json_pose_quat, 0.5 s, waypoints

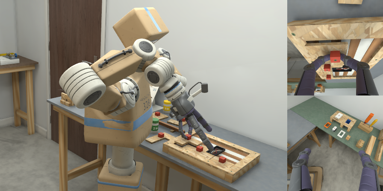R 322 -433 1281, 68 -7 -73, -4 -100 6, 126, tips 0 -74 146, 0 74 147. L 294 328 933, 34 -24 -91, 57 82 -1, 19, tips 0 19 145, 0 -17 146. Base. Camera 223 -1330 1675, -10 95 -31, 99 13 7
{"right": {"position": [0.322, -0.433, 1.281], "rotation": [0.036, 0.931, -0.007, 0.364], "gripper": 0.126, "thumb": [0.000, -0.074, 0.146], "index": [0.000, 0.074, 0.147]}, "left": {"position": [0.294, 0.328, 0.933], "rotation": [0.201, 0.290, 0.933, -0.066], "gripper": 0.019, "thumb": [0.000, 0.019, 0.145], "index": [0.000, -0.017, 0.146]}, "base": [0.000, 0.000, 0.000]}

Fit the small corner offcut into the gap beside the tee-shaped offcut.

{"right": {"rotation": [0.035, 0.931, -0.007, 0.364]}, "left": {"position": [0.292, 0.328, 0.919], "rotation": [0.204, 0.289, 0.933, -0.068], "gripper": 0.004, "thumb": [0.000, 0.000, 0.137], "index": [0.000, 0.010, 0.133]}}
